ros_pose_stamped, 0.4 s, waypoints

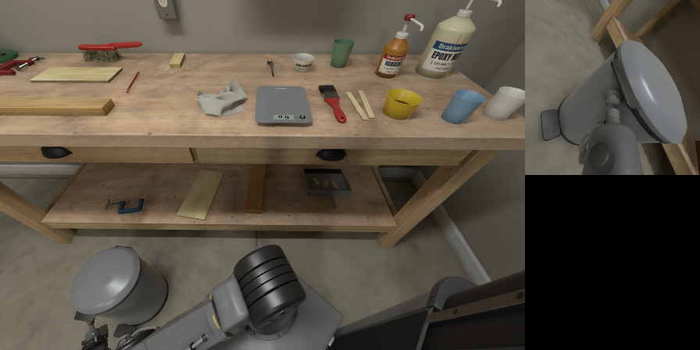R 528 431 331, 96 -9 -27, 19 -54 82, 40. Base. Camera -8 94 1253, 44 -49 -75, -74 -67 0
pose: {position: {x: 0.5282, y: 0.4308, z: 0.3308}, orientation: {x: 0.714, y: 0.358, z: 0.512, w: 0.317}}
gripper: {position: 0.0400}
base: {forward: 0.0000, left: 0.0000, turn_left: 0.000}

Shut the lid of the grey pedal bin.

pose: {position: {x: 0.4648, y: 0.4503, z: 0.3386}, orientation: {x: 0.708, y: 0.350, z: 0.515, w: 0.333}}
